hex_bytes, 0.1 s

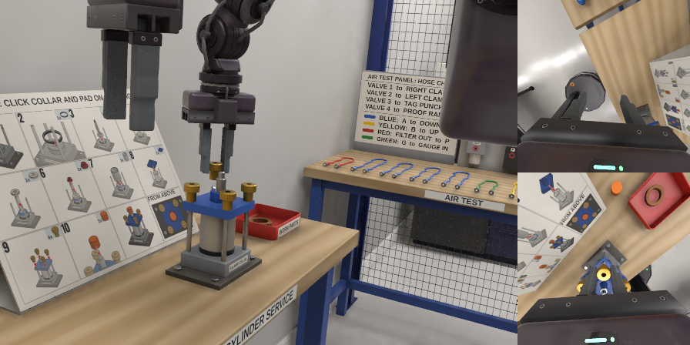R -58 194 914, 0 100 0, 93 0 38, 23. L -117 66 521, 0 100 0, -54 0 84, 62. Base. Camera 358, 2 21 98, 100 -8 0

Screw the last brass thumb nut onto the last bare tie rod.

8037FF810800800800FF1800800800800800800703800800800
